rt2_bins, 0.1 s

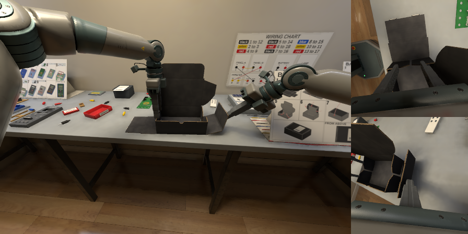R 608 -242 77, 38 51 -77, 5 -85 -53, 0. L 643 84 81, -2 0 -100, 100 -4 -2, 68. Base. Head 0 32. Camera 142 -2 364, 85 0 -53, 0 -100 0

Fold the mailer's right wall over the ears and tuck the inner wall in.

0 128 129 129 128 129 129 255 128 128 128 128 128 128 119 128 128 128 128 128
